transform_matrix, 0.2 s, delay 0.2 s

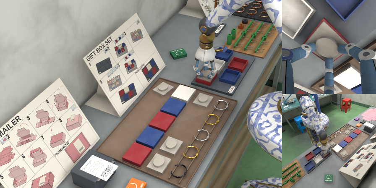R 513 -191 51, 2 -1 -100, -22 98 -1, 37, tips 0 -38 146, 25 14 146, -11 7 146. Base. Camera -44 1222 1172, 42 -65 -63, -86 -50 -6
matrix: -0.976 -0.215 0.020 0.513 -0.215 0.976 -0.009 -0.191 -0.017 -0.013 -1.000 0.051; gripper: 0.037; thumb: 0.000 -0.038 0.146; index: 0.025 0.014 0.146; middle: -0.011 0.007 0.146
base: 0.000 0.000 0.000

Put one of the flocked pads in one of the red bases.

matrix: -0.977 -0.215 -0.005 0.514 -0.214 0.976 -0.030 -0.189 0.011 -0.029 -1.000 0.040; gripper: 0.022; thumb: 0.000 -0.029 0.144; index: 0.016 0.008 0.143; middle: -0.003 0.002 0.142
